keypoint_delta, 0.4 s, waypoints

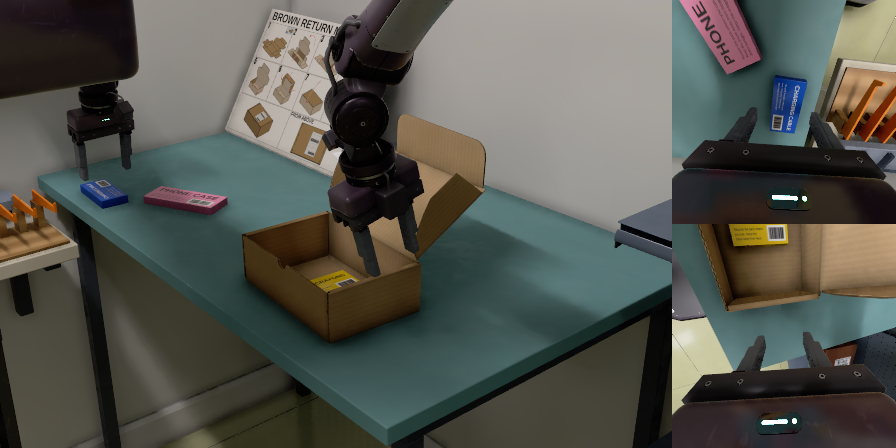R 62 503 1052, 21 97 14, 81 -25 53, 54. L -447 571 1595, -6 99 10, -78 2 -62, 75. Base. Camera 635, -1 40 92, 100 2 0

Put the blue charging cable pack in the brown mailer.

R500500500 L489503510491498506497501498 B500500500
